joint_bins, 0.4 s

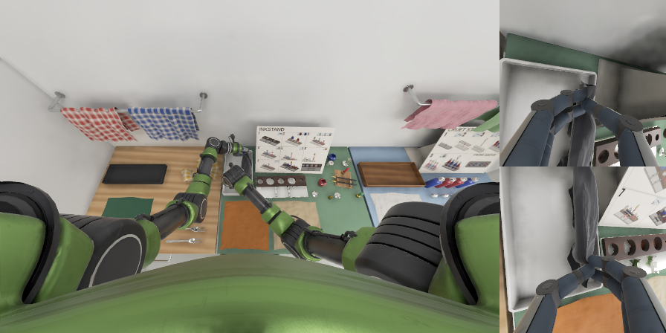R joints -44 5 86 4 -68 123, 455 51 92, 32 -36 -88, 0 -93 38, 0, tips 0 8 139, 12 16 145, -12 17 145. L joints -4 18 60 67 -67 68, 636 43 95, 33 -35 -88, 0 -93 37, 0, tips 0 6 141, 12 -3 144, -12 -2 144. Torso joints 773. Base. Head 0 63. Camera 98 1 959, 46 0 -89, 0 -100 0

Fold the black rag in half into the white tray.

122 136 109 126 139 134 0 128 128 128 128 128 128 128 128 128 135 132 114 131 126 115 0 128 128 128 128 128 128 128 128 128 128 128 128 128 128 128
